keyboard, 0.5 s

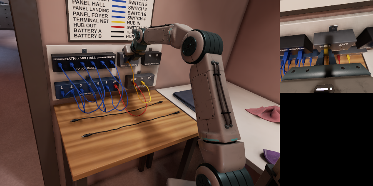R -38 295 984, -35 72 60, 87 1 49, 14. Base. Camera 555, 5 45 89, 99 -11 0

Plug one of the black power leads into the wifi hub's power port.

> r1 s2 z10
